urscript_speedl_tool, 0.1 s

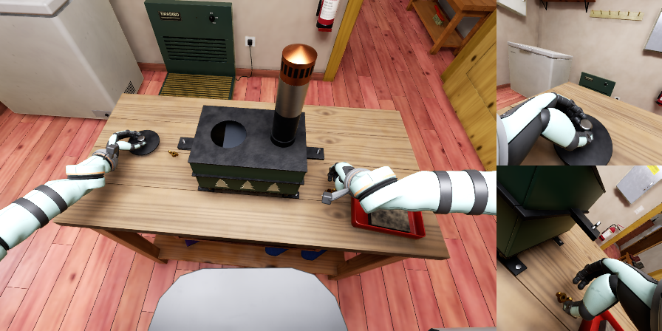R 229 555 279, 0 100 0, 9 0 100, 30, tips 13 18 104, 20 60 105, 5 60 105. L -338 577 449, 65 53 55, 64 1 -76, 19, tips 13 -24 104, 20 -56 105, 6 -56 106. Base. Camera 602, 0 85 52, 100 0 0

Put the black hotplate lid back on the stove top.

speedl(in_tool([0.000, 0.000, 0.000, 0.00, 0.00, 0.00]), a=5) # right
rq_move(161) # right
set_thumb([0.000, 0.000, 0.000]) # right
set_index([0.000, 0.000, 0.000]) # right
set_middle([0.000, 0.000, 0.000]) # right
speedl(in_tool([0.000, 0.000, 0.000, 0.00, 0.00, 0.00]), a=5) # left
rq_move(253) # left
set_thumb([0.006, -0.024, -0.012]) # left
set_index([-0.006, 0.014, -0.006]) # left
set_middle([-0.005, 0.014, -0.011]) # left
set_base([0.000, 0.000, 0.00])
